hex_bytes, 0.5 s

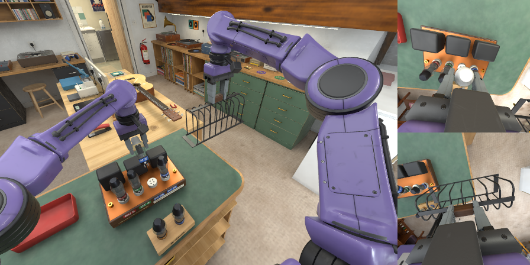R 68 275 541, 1 100 0, 81 0 58, 44. L -223 419 426, 0 100 0, 82 0 57, 43. Base. Camera 647, 0 63 77, 100 0 0

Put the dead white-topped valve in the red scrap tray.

800800800800800800A4D8953E15E669268D48CA5C800800800
